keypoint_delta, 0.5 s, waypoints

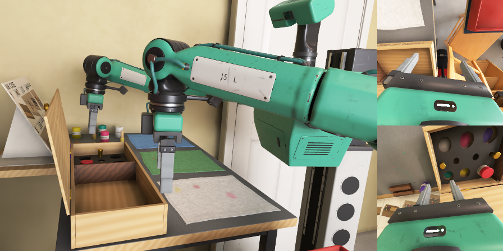R -315 226 976, -9 100 -3, 35 0 -94, 50. L -34 200 526, 0 100 0, 14 0 -99, 110. Base. Camera 351, 1 20 98, 100 -6 0

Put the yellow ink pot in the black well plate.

R443502693463493490467493482 L500500500500500500500500500
